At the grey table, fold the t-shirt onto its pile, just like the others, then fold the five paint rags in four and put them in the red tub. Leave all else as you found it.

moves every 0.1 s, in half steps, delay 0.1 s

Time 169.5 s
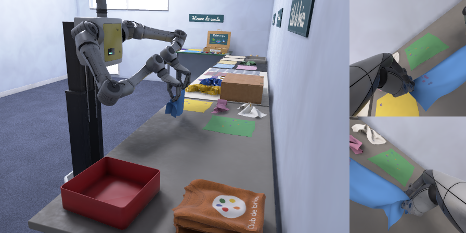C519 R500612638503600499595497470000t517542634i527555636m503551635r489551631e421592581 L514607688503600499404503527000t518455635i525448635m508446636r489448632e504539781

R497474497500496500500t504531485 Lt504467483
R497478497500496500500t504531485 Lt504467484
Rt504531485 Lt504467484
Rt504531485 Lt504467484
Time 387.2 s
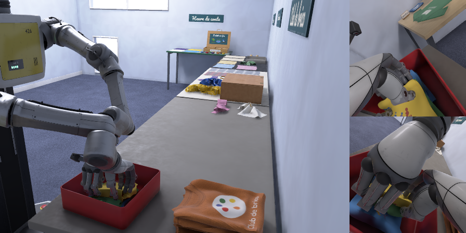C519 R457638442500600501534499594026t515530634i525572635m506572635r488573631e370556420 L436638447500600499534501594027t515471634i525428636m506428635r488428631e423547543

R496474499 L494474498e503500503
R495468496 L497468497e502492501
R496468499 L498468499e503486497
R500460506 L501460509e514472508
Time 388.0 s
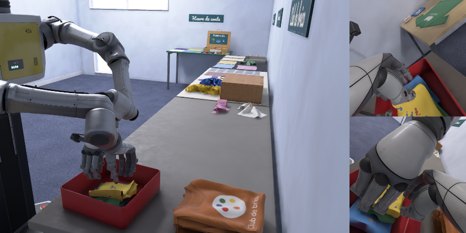C519 R458621445500600501534499594026t515530634i525572635m506572635r488573631e368546415 L437621450500600499534501594027t515471634i525428636m506428635r488428631e431532549

R513458544 L513458544
R516462549e525476512 L516462549
R514466548 L516464547
R508478531 L509480531
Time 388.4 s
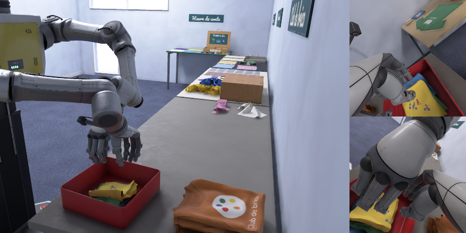C519 R461612454500600501534499594026t515530634i525572635m506572635r488573631e371541416 L440612459500600498534501594027t515471634i525428636m506428635r488428631e437523558

R502492511
R497500501 L497500501
L497500501
hold
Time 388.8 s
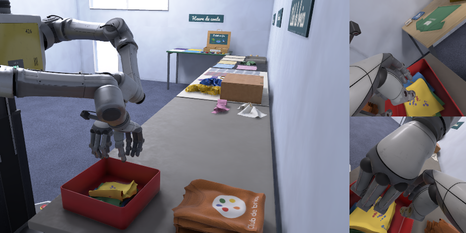C519 R461611455500600501534499594026t515530634i525572635m506572635r488573631e372541416 L441611460500600499534501594026t515471634i525428636m506428635r488428631e437522559

R500500506t500498500i500502500m500502500r500502500 L502500511t500502500i500498500m500498500r500498500
R506498519500506500500t499495500i500505500m500505500r500505500 L514498535500492500500t499505500i500495500m500495500r500494500
R513498535500514500500t499494500i500506500m500506500r500506500 L528494562500482500500t499508500i500492500m500492500r500491500
R516498542498518499500 L533492577500480500500
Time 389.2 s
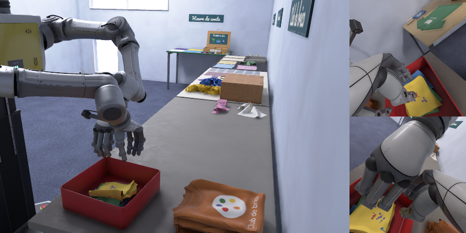C519 R463611459500600502539499592035t514525634i525576635m507577635r488577631e373541417 L444611467500600499528501596036t514476634i525423636m506423635r488422631e440518565

R516496542498516499500 L534492579500480500500
R515496540500516500500t500499500i500501500 L534494579500480500500
R515498540500518500500 L535494577502480501500
R514498542499518497500 L534492575502480501500
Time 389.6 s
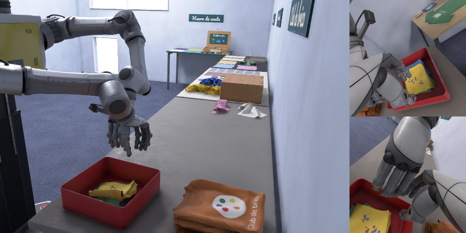C519 R466610466499600501549500587039t514523634i525578635m507578635r488579631e374540418 L451609482500600499515501599043t514479634i525420636m506420635r488419631e443514577

R514496542499516497500e520488514 L533492577502480501500
R516496542500516500500 L534494579502480501500
R518498543500518500500 L537494578502480501500
R519506550498522499500 L546498575500480500500
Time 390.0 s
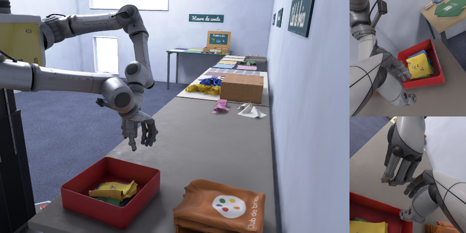C519 R470610475499600500560500580039t514523634i525579635m507578635r488579631e378538421 L458607498500600500500500600043t514479634i525420636m506419635r488419631e445508590

R525512559499526497500 L557500575500480500500
R528518566501530498500 L563504577502480501500
R528518568501530498500 L563504575502480501500
R526518566501530498500 L562502575500480500500
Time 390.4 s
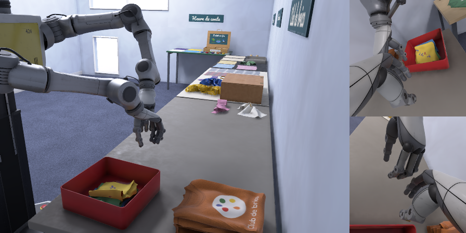C519 R477613489499600500576500565039t514523634i525579635m507578635r488579631e385540428 L472607516500600500483500599043t514479634i525420636m506419635r488419631e446506607

R526518566501530498500 L562502575501480498500
R526518566499530497500 L562502575501480498500
R527518564499530497500e532536557 L562502575500482500500
R527518564499530497500e530534561 L562502575500482500500
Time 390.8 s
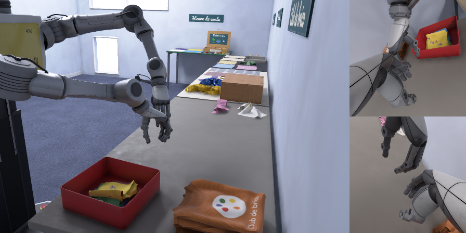C519 R482616501500600500587500549039t514523634i525579635m507578635r488579631e389546436 L484607530500600500470500595043t514479634i525420636m506419635r488419631e445507615

R527518564499530497500e530536567 L562504575501480498500
R527518564499530497500e528536573 L562504575501480498500
R527518564501532498500e528534579 L562502573500480500500
R527518564501532498500e526530585 L560502572500480500500
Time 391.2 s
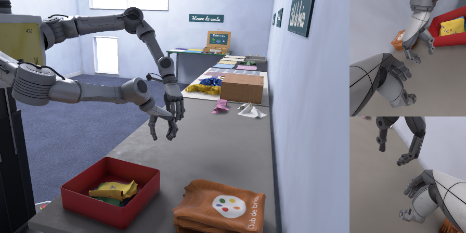C519 R489619517500600501597500525039t514523634i525579635m507578635r488579631e397555453 L500608549500600499455501589043t514479634i525420636m506419635r488419631e443510626

R525518559499528497500e524524584 L556500566501480498500
R514512535499518497500 L533500542
L510500514503496499500
hold
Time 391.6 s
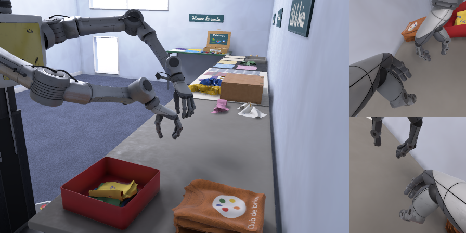C519 R493622526501600500599499512039t514523634i525579635m507578635r488579631e400559464 L508608559500600499448501585043t514479634i525420636m506419635r488419631e442511630

hold
L497502497500500500500
hold
hold
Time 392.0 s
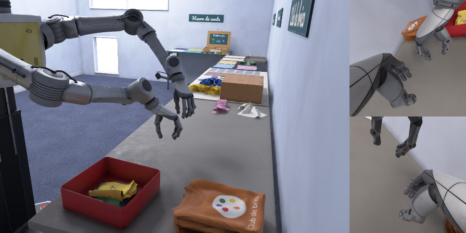C519 R493622525501600500599499512039t514523634i525579635m507578635r488579631e399559464 L508608558500600500447500585043t514479634i525420636m506419635r488419631e442511629

R499502497
hold
hold
R496500499
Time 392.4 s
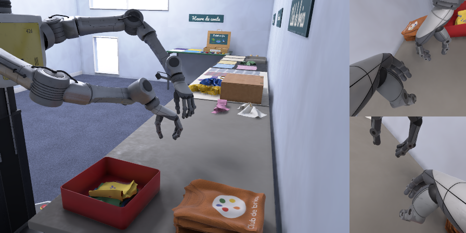C519 R493622525501600500599499512039t514523634i525579635m507578635r488579631e399559464 L508608558500600500447500585043t514479634i525420636m506419635r488419631e442511629

hold
B501501500
R496500499 B503505501
B505511501
L499502502 B508517502
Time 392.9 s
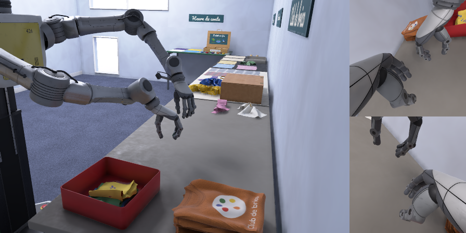C519 R494622526501600501599499512039t514523634i525579635m507578635r488579631e401559466 L509608559500600500447500585043t514479634i525420636m506419635r488419631e444511631

B511523503
B514529504
B516535504
B518540504
